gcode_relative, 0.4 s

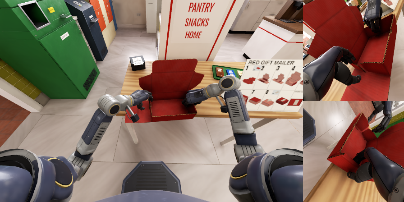R 469 -232 839, 27 -4 -96, -2 100 -5, 15, tips 16 28 125, 21 58 123, 6 58 122, -10 45 56, -22 42 50. L 453 25 873, 26 -25 -93, -66 66 -36, 49, tips 15 -14 125, 21 -80 126, 5 -76 124, -12 -81 122, -27 -82 109. Base. Head 0 52. Camera 107 0 1345, 61 0 -79, 0 -100 0

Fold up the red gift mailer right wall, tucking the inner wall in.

T1 G91 G1 X0.3 Y-2.9 Z7.8 A4.8 B0.0 C2.0 S14.7
T1 M100 (index) 1.1 -0.8 -0.6
T1 M100 (middle) 0.0 -1.0 0.1
T2 G91 G1 X0.0 Y0.0 Z0.0 A0.0 B0.0 C0.0 S50.9
T2 M100 (middle) -0.3 -4.1 0.7
